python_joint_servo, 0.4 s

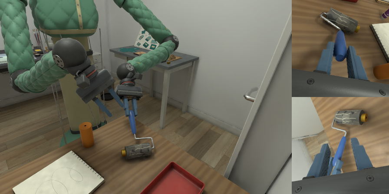R joints 25 4 -24 99 -148 88 32, 806 40 182, 30 48 -82, 7 -87 -48, 38. L joints 32 44 -67 112 -4 -53 -97, 737 127 95, 80 -21 -56, -9 -97 24, 24. Torso joints 872. Base. Camera 1246 -82 472, -77 42 -48, 46 89 3
right.servo_j([0.435, 0.072, -0.414, 1.720, -2.588, 1.535, 0.563])
right.gripper.move(0.038)
left.servo_j([0.556, 0.763, -1.162, 1.961, -0.071, -0.917, -1.693])
left.gripper.move(0.024)
torso.move(0.872)
base.move(0.000, 0.000, 0.000)

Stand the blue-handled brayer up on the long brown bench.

right.servo_j([0.601, 0.098, -0.578, 1.561, -2.534, 1.606, 1.306])
left.servo_j([0.419, 0.820, -0.987, 1.936, -0.087, -0.599, -1.402])
left.gripper.move(0.014)
